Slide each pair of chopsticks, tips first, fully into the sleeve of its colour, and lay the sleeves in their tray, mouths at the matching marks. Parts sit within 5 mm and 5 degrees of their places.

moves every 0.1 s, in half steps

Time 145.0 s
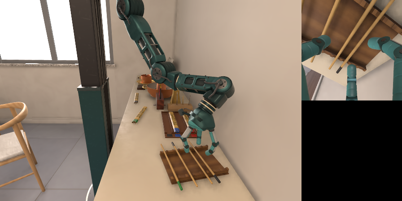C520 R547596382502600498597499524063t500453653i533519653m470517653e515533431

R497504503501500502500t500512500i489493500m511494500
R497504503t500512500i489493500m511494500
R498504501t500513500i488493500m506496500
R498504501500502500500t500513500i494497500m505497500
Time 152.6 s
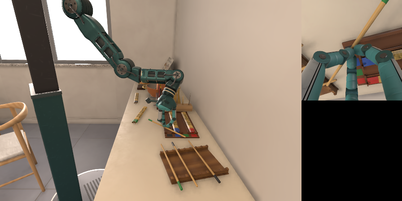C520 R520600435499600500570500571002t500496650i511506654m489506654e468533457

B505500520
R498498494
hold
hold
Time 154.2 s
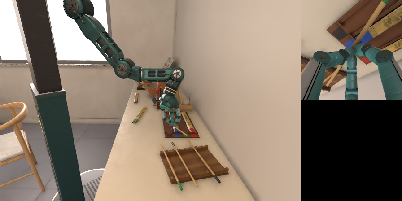C520 R530598433525597496592478533002t500496650i511506654m489506654e468533455

R510498478510562475500
R509496479512562477500
R504496480515562477500
R497496484517564483500
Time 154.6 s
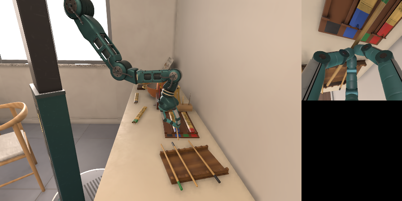C520 R533597428538592490591461488002t500496650i511506654m489506654e464535451

R490496485520564486500
R485494489521564490500
R481494490522564492500
R475494492523562493500
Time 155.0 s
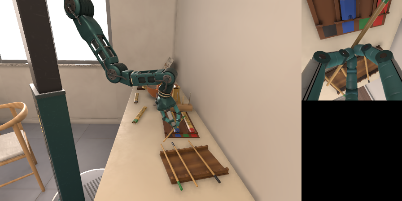C520 R530596425539591485572459443002t500496650i511506654m489506654e459538449

R469496495523562496500
R462496496526562499500
R456498498527562503500
R448500500526562506500
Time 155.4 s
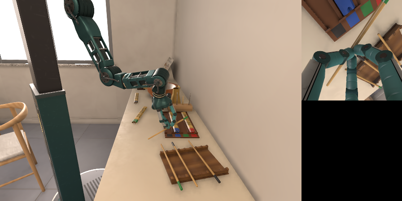C520 R522595425533593485538472412002t500496650i511506654m489506654e451542448

R440502501525562508500
R433504502525562510500
R425506504525562513500
R414508508523562517500
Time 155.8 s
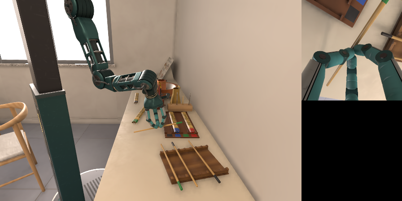C520 R508596426521597490496491401002t500496650i511506654m489506654e441546450

R411510510521562519500
R414510510517564517500
R421510510513564515500
R436512505508566512500
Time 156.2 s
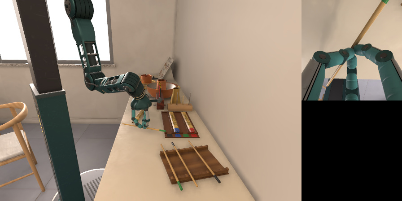C520 R490598428506600497453501412002t500496650i511506654m489506654e428550456

R450512500505568509500
R462510496503568503500
R468510493500566500500
R469510492498568501500
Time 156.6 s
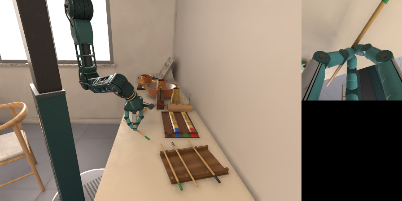C520 R481600427502600499417501445002t500496650i511506654m489506654e418551464

R471510493498568501500
R472510492500568500500
R472510492500566500500
R472508492498564501500
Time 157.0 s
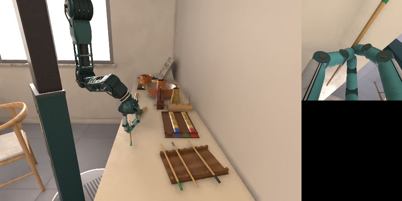C520 R475603426500600499400500491002t500496650i511506654m489506654e411551472

R476510494497558500500
R483520496497542500500
R490526498500524500500
R494520500500510500500
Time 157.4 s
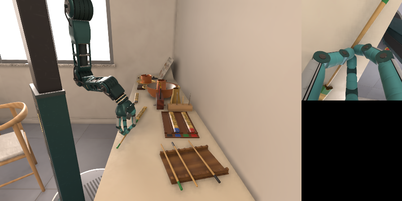C520 R471606425500600498403500522002t500496650i511506654m489506654e406550476

hold
hold
hold
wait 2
R500500497
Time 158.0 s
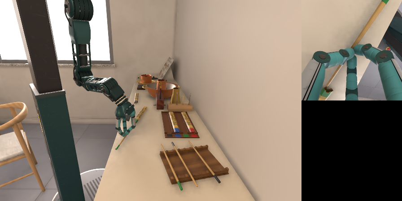C520 R471607425500600497403500524002t500496650i511506654m489506654e406550476

hold
R500500500500502500500
hold
hold
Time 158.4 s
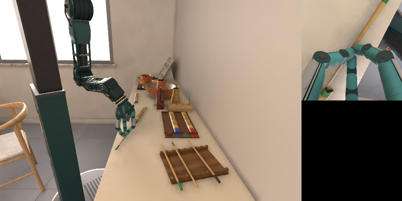C520 R471607424500600497403500524002t500496650i511506654m489506654e406550476

R495504512
R491510526
R488512532501498502500
R491512529
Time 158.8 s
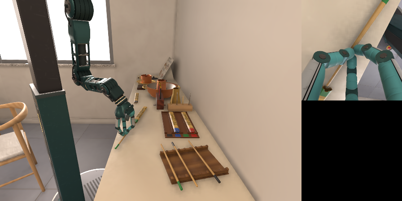C520 R469609429499600498403500524002t500496650i511506654m489506654e403549478

R494508524
R499504517
R502500514
R503502516
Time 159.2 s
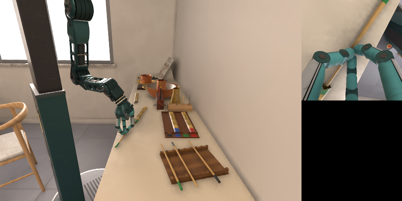C520 R468610433499600498403500523002t500496650i511506654m489506654e400548479

R503502516
R505502515
R504500517
R505500522
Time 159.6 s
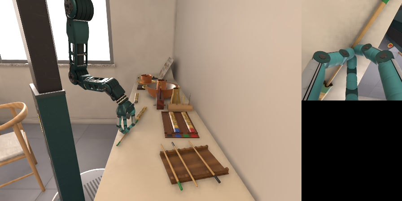C520 R469610436499600498403499524002t500496650i511506654m489506654e398548478

R505500525
R505500522
R503500513
hold
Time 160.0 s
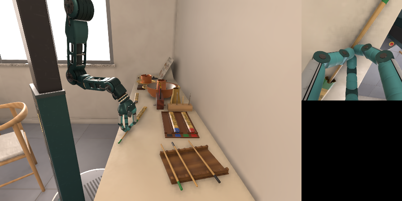C520 R470610440499600498403499524002t500496650i511506654m489506654e396548477

hold
hold
Rt500507496i495497497m504498497
Rt500501500i501500500m499500500
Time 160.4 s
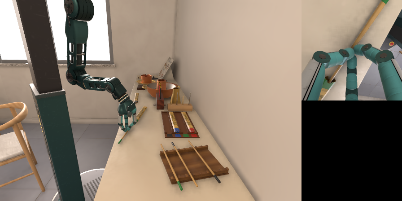C520 R470610440499600498403499524003t500496650i511506654m489506653e396548477

Rt500499500
Rt500498500i502501500m498501500
Rt500497500i502501500m498501500
Rt500490501i505503499m495503499
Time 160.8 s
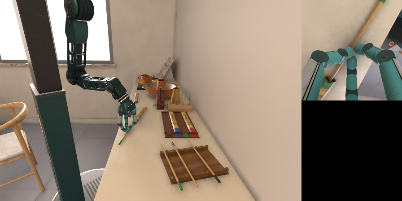C520 R470610440499600498403499524008t500493650i513507654m487507653e396548477

Rt500485501i507504499m492504499
Rt500487501m494503499
Rt500493501
Rt500497501
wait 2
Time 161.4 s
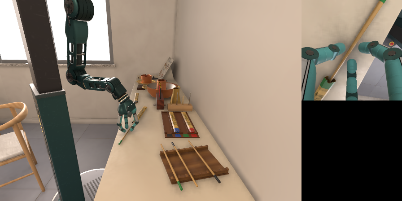C520 R470610440499600498403499524027t500478652i519511653m481511652e396548477

R499484490500492500500t500494500i505503499m495503500
R499472477500484500500t500488500i510505499m490506500
R497470453502472499500t500486500i512507500m488507500
R494478434503460500500
